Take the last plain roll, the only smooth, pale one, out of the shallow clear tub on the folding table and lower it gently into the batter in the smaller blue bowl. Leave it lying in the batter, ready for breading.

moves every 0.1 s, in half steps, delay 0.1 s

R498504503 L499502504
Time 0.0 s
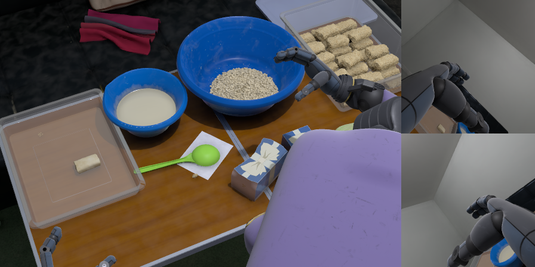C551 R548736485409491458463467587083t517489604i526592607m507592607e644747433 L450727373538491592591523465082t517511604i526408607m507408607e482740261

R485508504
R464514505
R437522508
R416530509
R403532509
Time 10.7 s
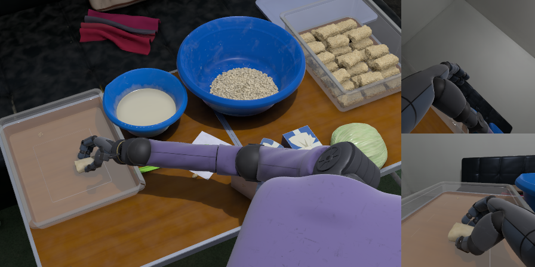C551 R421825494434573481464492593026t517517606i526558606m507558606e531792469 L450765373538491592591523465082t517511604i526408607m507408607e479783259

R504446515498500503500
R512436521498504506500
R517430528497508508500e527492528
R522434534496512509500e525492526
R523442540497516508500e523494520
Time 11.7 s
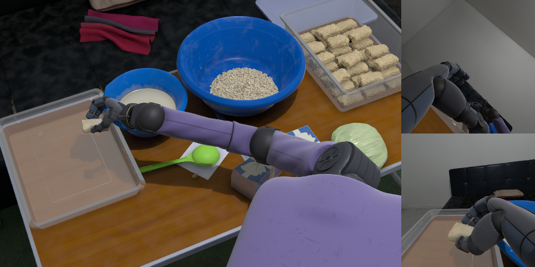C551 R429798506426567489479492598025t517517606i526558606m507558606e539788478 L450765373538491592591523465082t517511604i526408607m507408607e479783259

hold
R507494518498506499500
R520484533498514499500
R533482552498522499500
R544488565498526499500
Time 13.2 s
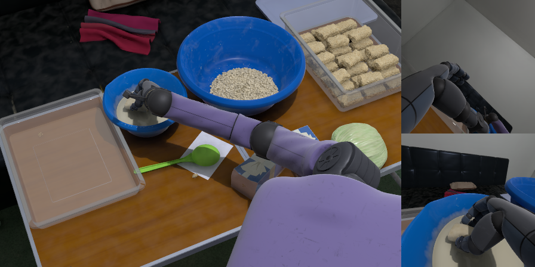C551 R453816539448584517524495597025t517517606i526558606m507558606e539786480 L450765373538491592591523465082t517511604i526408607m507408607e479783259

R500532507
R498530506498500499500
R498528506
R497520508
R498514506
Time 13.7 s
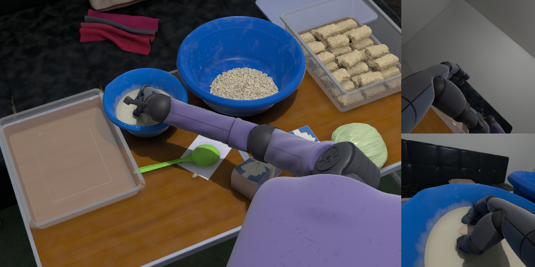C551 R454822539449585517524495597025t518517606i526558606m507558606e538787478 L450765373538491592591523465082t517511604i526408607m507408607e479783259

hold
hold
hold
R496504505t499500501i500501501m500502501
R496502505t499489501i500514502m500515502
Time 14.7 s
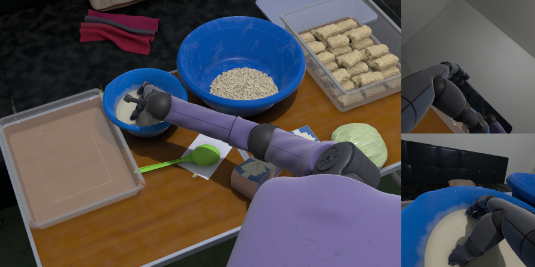C551 R454817539449585517524495597083t517491604i526591607m507591607e539786480 L450765373538491592591523465082t517511604i526408607m507408607e479783259

R510432500501500508500
R517420500502498517500
R523412500504498528500
R524420498504498528500
R521434498503498522500
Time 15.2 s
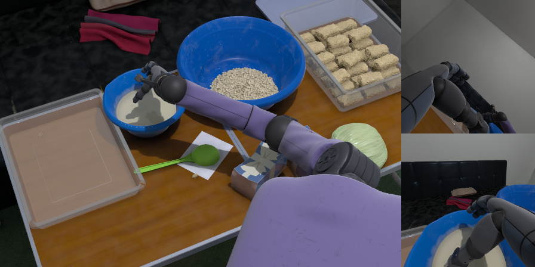C551 R460794538435573519524496597083t517489604i526592607m507592607e551785485 L450765373538491592591523465082t517511604i526408607m507408607e479783259

R514452501502500517500e535494514
R509470502503500510500
R503488502
R500500503499500502500
hold
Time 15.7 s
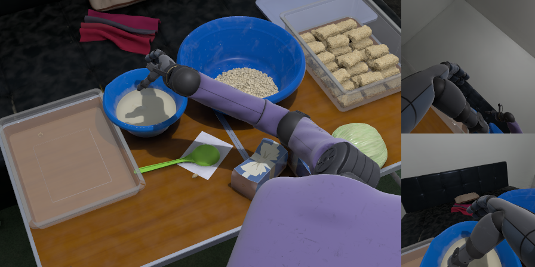C551 R462786537428567520524497597083t517489604i526592607m507592607e556784487 L450765373538491592591523465082t517511604i526408607m507408607e479783259

hold
hold
hold
hold
hold
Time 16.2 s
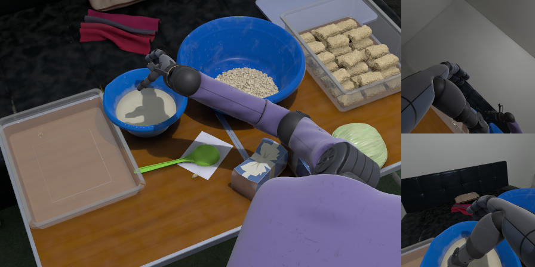C551 R462786537428567520524497597083t517489604i526592607m507592607e556785487 L450765373538491592591523465082t517511604i526408607m507408607e479783259

hold
hold
hold
hold
hold
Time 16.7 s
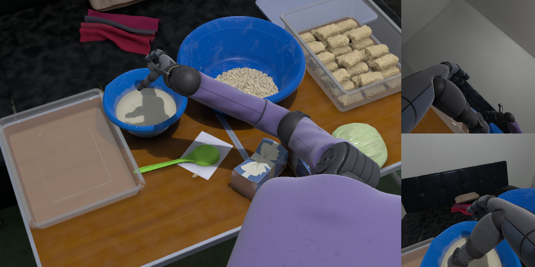C551 R462786537428567520524497597083t517489604i526592607m507592607e556784487 L450765373538491592591523465082t517511604i526408607m507408607e479783259

hold
hold
hold
hold
hold
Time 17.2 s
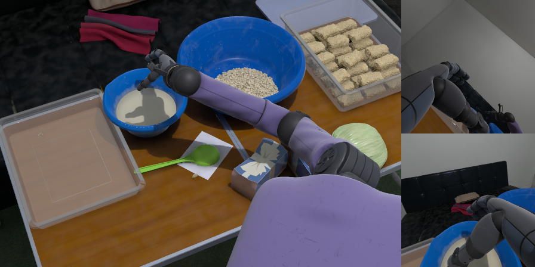C551 R462786537428567520524497597083t517489604i526592607m507592607e556785487 L450765373538491592591523465082t517511604i526408607m507408607e479783259

done
